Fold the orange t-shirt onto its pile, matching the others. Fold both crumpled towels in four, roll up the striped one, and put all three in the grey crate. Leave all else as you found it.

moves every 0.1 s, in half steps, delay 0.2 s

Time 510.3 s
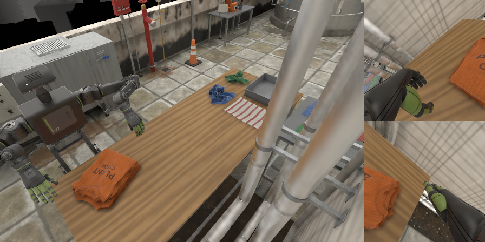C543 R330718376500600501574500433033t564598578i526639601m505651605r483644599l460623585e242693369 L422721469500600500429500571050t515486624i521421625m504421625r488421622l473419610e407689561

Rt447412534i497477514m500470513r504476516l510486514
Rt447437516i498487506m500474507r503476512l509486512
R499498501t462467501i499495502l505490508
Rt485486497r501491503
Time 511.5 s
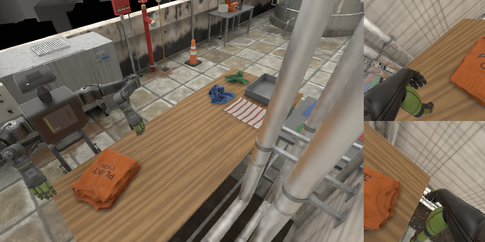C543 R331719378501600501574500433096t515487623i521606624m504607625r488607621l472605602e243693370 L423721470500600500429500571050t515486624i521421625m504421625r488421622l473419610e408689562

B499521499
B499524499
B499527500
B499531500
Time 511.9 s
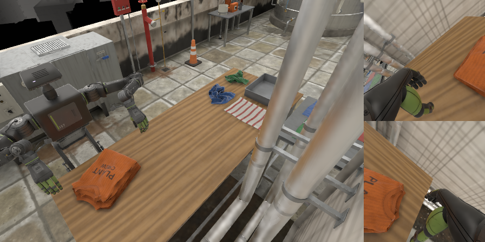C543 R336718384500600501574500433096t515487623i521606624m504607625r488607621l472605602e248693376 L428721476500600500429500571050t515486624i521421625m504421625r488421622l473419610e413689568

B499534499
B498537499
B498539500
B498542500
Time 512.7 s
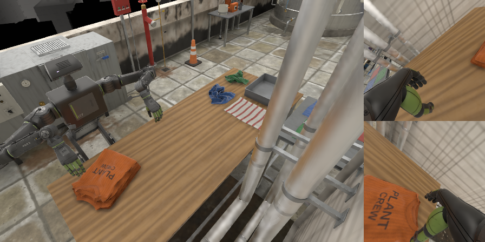C543 R359718412500600501574500432096t515487623i521606624m504607625r488607621l472605602e271693405 L451721503500600500430500571050t515486624i521421625m504421625r488421622l473419610e437689596

B497555499
B497557499
B497559499
B497560499
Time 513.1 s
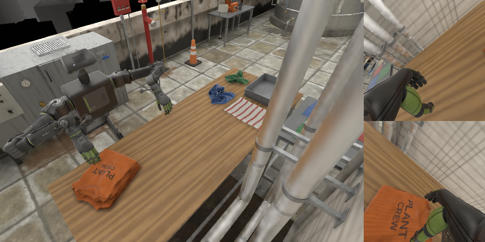C543 R374718430500600501573500432096t515487623i521606624m504607625r488607621l472605602e286693423 L467721521500600500430500571050t515486624i521421625m504421625r488421622l473419610e453689614

B497562500
B497564500
B497566499
B497567498
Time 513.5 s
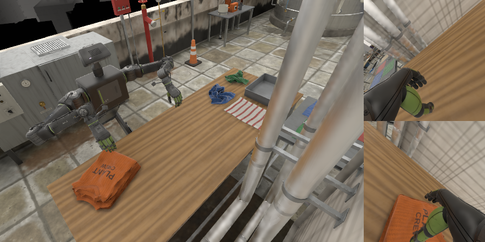C543 R392718451500600501573500432096t515487623i521606624m504607625r488607621l472605602e304693444 L484721542500600500430500571050t515486624i521421625m504421625r488421622l473419610e470689635

B497568499
B497568499
B497569499
B497570499
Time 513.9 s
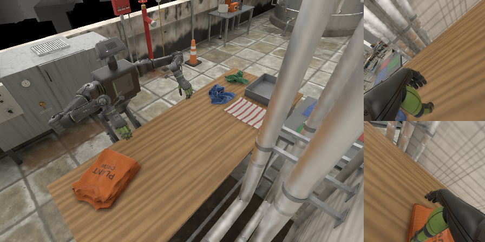C543 R411718473500600501573500432096t515487623i521606624m504607625r488607621l472605602e323693467 L504721564500600500430500572050t515486624i521421625m504421625r488421622l473419610e490689657

B497570499
B497570499
B497570499
B497570499
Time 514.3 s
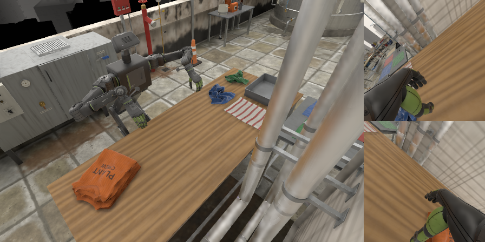C543 R430718497500600501573500431096t515487623i521606624m504607625r488607621l472605602e342693491 L524721587500600500431500572050t515486624i521421625m504421625r488421622l473419610e511689680

B497570499
B497570499
B497569499
B497568499
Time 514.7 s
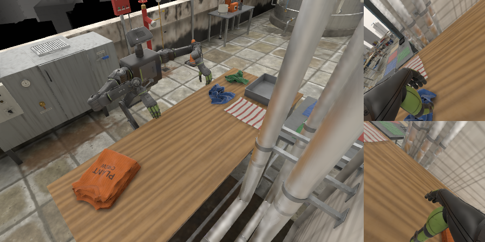C543 R448718517500600501573500431096t515487623i521606624m504607625r488607621l472605602e357693508 L541721607500600500431500572050t515486624i521421625m504421625r488421622l473419610e526689697

B497567499
B497566499
B497565499
B497564499
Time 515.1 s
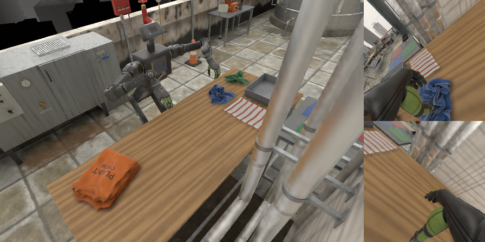C543 R467718540500600501572500431096t515487623i521606624m504607625r488607621l472605602e377693531 L561721629500600500431500572050t515486624i521421625m504421625r488421622l473419610e546689719

B497562499
B497560499
B498558499
B498556499
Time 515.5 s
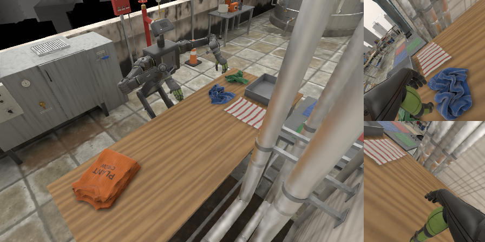C543 R485718561500600501572500431096t515487623i521606624m504607625r488607621l472605602e395693553 L579721650500600500431500573050t515486624i521421625m504421625r488421622l473419610e565689740

B498554499
B497552499
B497550499
B498547500
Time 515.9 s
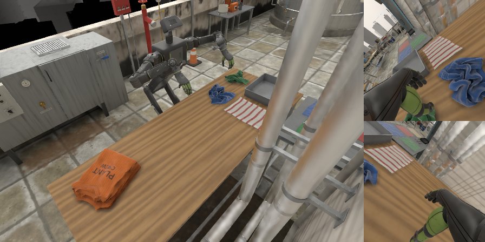C543 R503718581500600501572500431096t515487623i521606624m504607625r488607621l472605602e415693576 L597721670500600500431500573050t515486624i521421625m504421625r488421622l473419610e585689763

B498544500
B498541499
B498539499
B499536500
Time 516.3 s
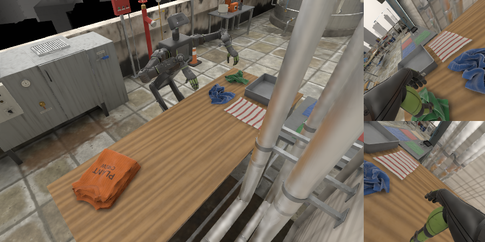C543 R516718596500600501572500430096t515487623i521606624m504607625r488607621l472605602e427693591 L610721685500600500432500573050t515486624i521421625m504421625r488421622l473419610e598689777

B499532500
B499529499
B499526499
B499523500
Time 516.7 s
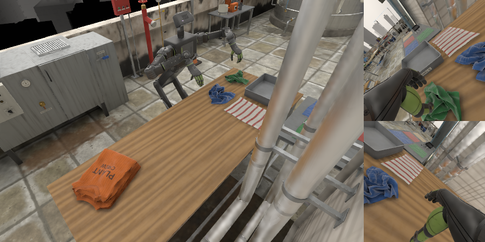C543 R526718606500600501572500430096t515487623i521606624m504607625r488607621l472605602e437693602 L620721695500600500432500573050t515486624i521421625m504421625r488421622l473419610e608689788

B499520500
B499517500
B499513500
B499509500
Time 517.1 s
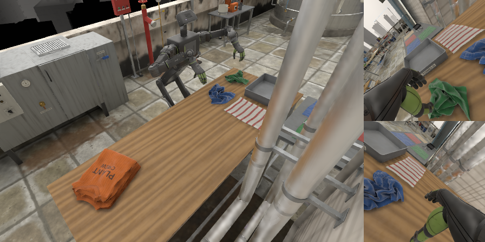C543 R531718613500600501572500430096t515487623i521606624m504607625r488607621l472605602e443693609 L626721702500600500432500573050t515486624i521421625m504421625r488421622l473419610e614689795

B500506499
hold
hold
hold
